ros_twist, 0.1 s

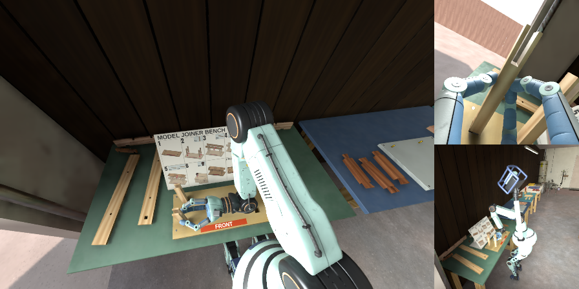R 192 300 133, -6 99 10, 100 7 -4, 13, tips 0 -22 146, 6 10 141, -4 10 142. Base. Head -10 52. Camera 47 197 709, 61 -11 -79, -17 -99 0

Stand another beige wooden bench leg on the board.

twist: {linear: {x: 0.003, y: -0.001, z: -0.020}, angular: {x: 0.00, y: 0.00, z: 0.00}}
gripper: {position: 0.012}
thumb: {thumb_x: 0.000, thumb_y: 0.000, thumb_z: 0.000}
index: {index_x: 0.000, index_y: 0.000, index_z: 0.000}
middle: {middle_x: 0.000, middle_y: 0.000, middle_z: 0.000}
cmd_vel: {linear: {x: 0.000, y: 0.000}, angular: {z: 0.00}}
head: {pan: 0.00, tilt: 0.00}
